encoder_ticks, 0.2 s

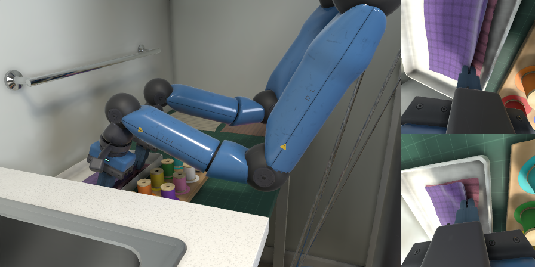R joints -33 29 81 -13 -93 126, 596 58 31, 35 -3 -94, -93 9 -35, 2. L joints 2 18 98 2 -95 -96, 611 222 31, 36 -3 -93, -93 8 -36, 2. Torso joints 583. Base. Camera 180 846 437, 26 -90 -35, -96 -27 -3
1675,2378,2966,1904,989,3477,2,2066,2256,3159,2074,967,956,2,583,0,0,2048

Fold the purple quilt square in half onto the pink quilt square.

1675,2374,2976,1908,980,3478,0,2069,2255,3163,2077,956,955,0,583,0,0,2048
